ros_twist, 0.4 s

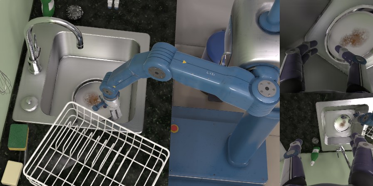R 580 -200 534, 0 0 -100, 1 100 0, 126, tips 0 -75 146, 12 74 147, -12 74 147. L 561 75 86, 0 0 -100, 64 -76 0, 46, tips 0 32 145, 12 -31 147, -12 -31 147. Camera 518 914 1842, -4 -47 -88, -99 -8 8

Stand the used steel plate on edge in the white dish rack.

right_twist: {linear: {x: 0.000, y: 0.000, z: 0.000}, angular: {x: 0.00, y: 0.00, z: 0.00}}
right_gripper: {position: 0.126}
right_thumb: {thumb_x: 0.000, thumb_y: 0.000, thumb_z: 0.000}
right_index: {index_x: 0.000, index_y: 0.000, index_z: 0.000}
right_middle: {middle_x: 0.000, middle_y: 0.000, middle_z: 0.000}
left_twist: {linear: {x: -0.003, y: 0.011, z: -0.033}, angular: {x: 0.00, y: 0.00, z: 0.00}}
left_gripper: {position: 0.036}
left_thumb: {thumb_x: 0.000, thumb_y: -0.012, thumb_z: -0.001}
left_index: {index_x: 0.000, index_y: 0.013, index_z: 0.000}
left_middle: {middle_x: 0.000, middle_y: 0.013, middle_z: 0.000}
